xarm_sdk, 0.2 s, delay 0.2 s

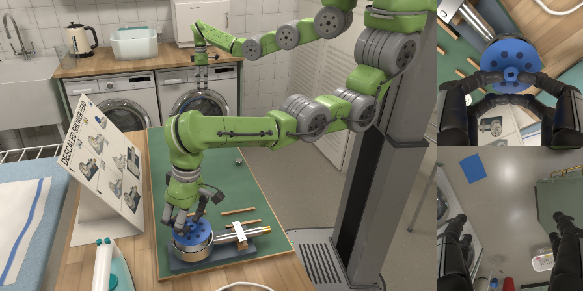R 580 -562 86, 0 0 -100, 0 100 0, 126, tips 18 -74 147, 18 74 147, -18 74 147, -18 -74 147. L 604 454 105, 11 -3 -99, 49 87 3, 17, tips 18 17 131, 18 -16 131, -18 -6 130, -18 6 130. Base. Camera 524 994 653, -1 -85 -53, -100 3 -2
right.set_servo_cartesian([579.9, -562.2, 86.4, 179.9, -0.1, 180.0])
right.set_gripper_position(850)
right.move_thumb(18.4, -73.8, 146.7)
right.move_index(18.4, 73.6, 146.7)
right.move_middle(-18.4, 73.6, 146.7)
right.move_ring(-18.4, -73.7, 146.7)
left.set_servo_cartesian([603.8, 454.5, 104.8, 178.2, 6.1, 150.2])
left.set_gripper_position(114)
left.move_thumb(18.4, 16.9, 131.1)
left.move_index(18.4, -16.1, 130.8)
left.move_middle(-18.4, -5.9, 129.6)
left.move_ring(-18.4, 5.7, 129.6)
base.move(0.0, 0.0, 0.0)

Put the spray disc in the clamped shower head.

right.set_servo_cartesian([580.1, -562.0, 86.3, 179.9, -0.1, 180.0])
left.set_servo_cartesian([603.5, 455.3, 80.5, 178.2, 6.0, 150.3])
left.set_gripper_position(17)
left.move_thumb(18.4, 8.1, 126.0)
left.move_index(18.4, -2.6, 123.7)
left.move_middle(-18.4, 4.6, 123.1)
left.move_ring(-18.4, -4.8, 123.2)
base.move(0.2, 0.0, 0.0)
